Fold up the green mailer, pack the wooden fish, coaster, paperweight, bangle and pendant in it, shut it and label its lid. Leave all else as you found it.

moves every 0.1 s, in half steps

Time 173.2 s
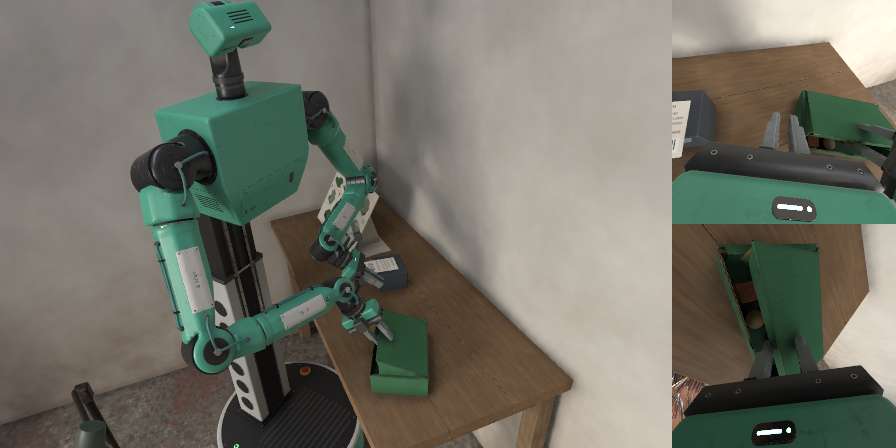C530 R508730475556583491582444487033e407672422 L511713522579561488486498401013e501664614

R496500497506500544500 L480498561541532485500
R497496499507500552500 L478498570548538484500e527464538
R496494502508500554500 L478498570546538485500e528462535
R495496503509500551500 L478498570546538485500
R492498502508500545500 L477500567548538484500
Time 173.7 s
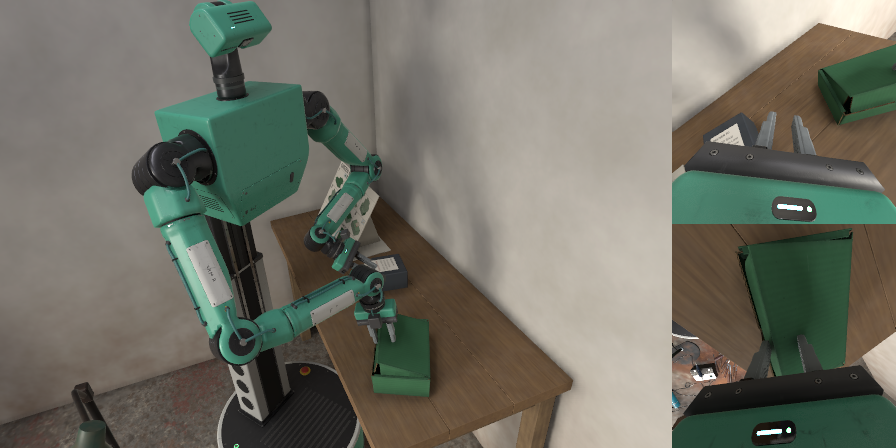C530 R507730475514599497598486485040e424668424 L506713540582555484457542420024e506654624

R490508503506500535500 L475500568548538484500
R492522502503500525500 L475498568548538484500
R492528502503500516500 L477498567546538485500
R492528502502500514500 L477500567546536485500e514464524
R492524502502500513500 L477500567548536484500e513466523
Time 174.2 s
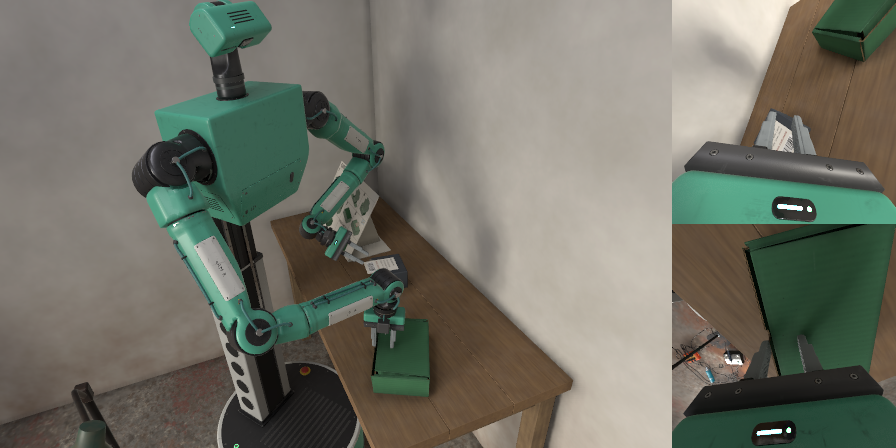C530 R506735475490600501598510484040e432667429 L500713559583551478444576467024e509644633

R494516501502500508500 L477498567548538484500e509466524
R494508501502500504500 L475498568546538485500
L477500562541534485500
L484500536526520490500
hold
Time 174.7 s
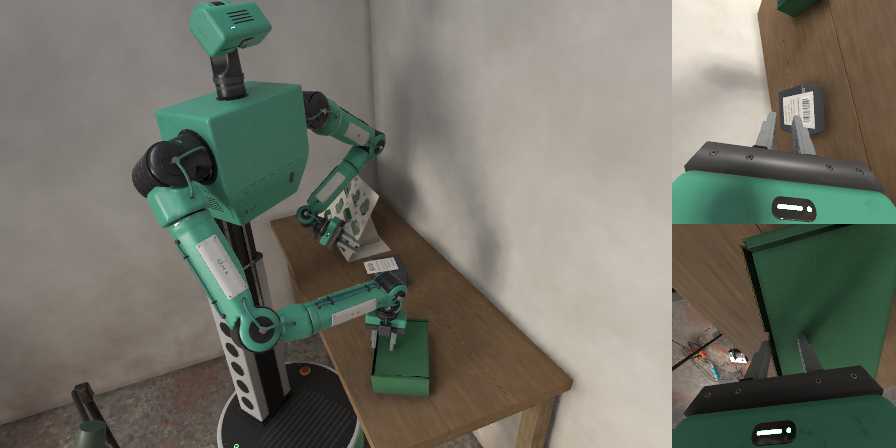C530 R506736475487599502598513484040e433667430 L494713575582550471453587516024e511636639

L498498501
L500498500500500500500
hold
hold
R494508501
R494512501
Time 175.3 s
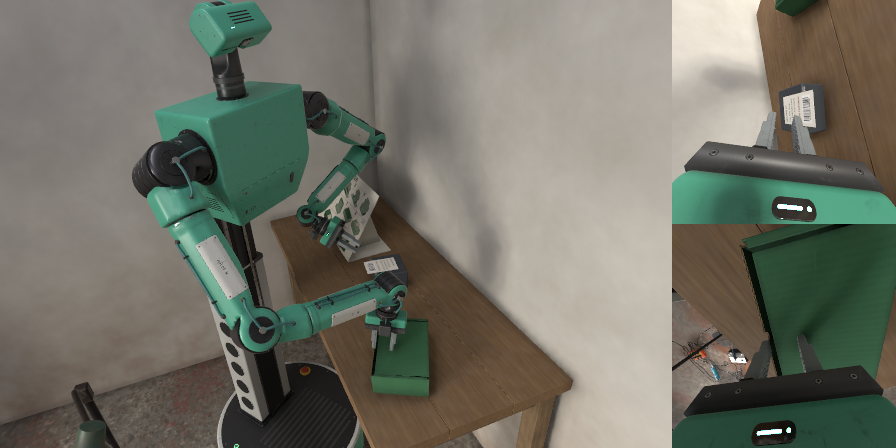C530 R506737475488599502598513484040e433667430 L495713576582550471453587517024e511636639

hold
R494512501 L497500499
hold
hold
R496474495 L499526503496500487500
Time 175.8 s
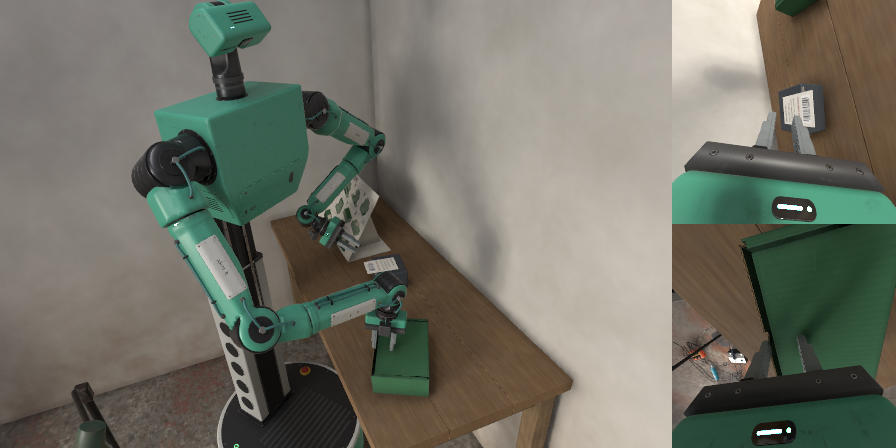C530 R505736475488599502598513484040e433667430 L494714576583549471454587516024e511636639

R501442488503500501500 L498556505491500476500
R521442465506500495500 L496566506490500469500e451562477
R536468441509500491500 L496564506490500469500e437556484
R545484427510500489500 L509554500491500476500e440542491
R547492426509500487500 L524544495493498481500e454530496
